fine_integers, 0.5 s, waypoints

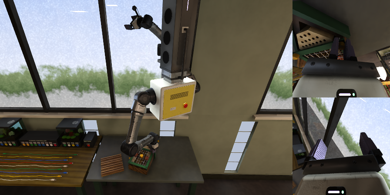R 400 175 1212, 90 44 -1, 36 -72 59, 94. L 74 116 103, 0 0 -100, -96 -26 0, 17. Base. Camera -836 609 1189, 81 -38 -44, -42 -91 0
39950,17527,121191,18390,11195,21159,9400,7388,11608,10285,-24971,19038,14,1713,0,0,0

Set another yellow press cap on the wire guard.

39956,17530,121173,18384,11197,21158,9400,7381,11634,10300,-24968,19028,23,2813,0,-5,0
